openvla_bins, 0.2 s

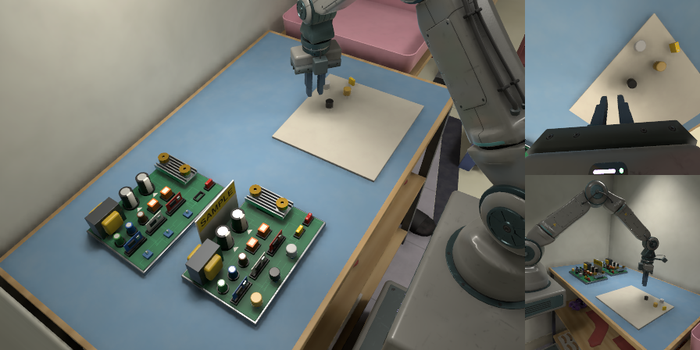R 131 -214 1084, 6 65 76, 97 -21 10, 18. Base. Camera 774, -6 -65 -76

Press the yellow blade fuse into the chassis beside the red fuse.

154 110 145 127 114 111 41 128 128 128
